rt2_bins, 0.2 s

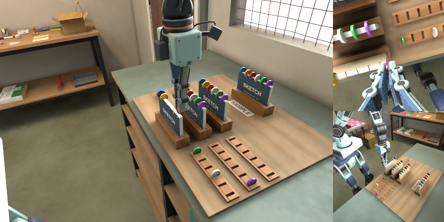R 493 -9 162, 0 -1 -100, -20 -98 1, 4. Base. Camera 212 -377 457, 45 70 -56, 81 -58 -7

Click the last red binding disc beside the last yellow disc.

0 135 164 125 128 128 128 255 128 128 128
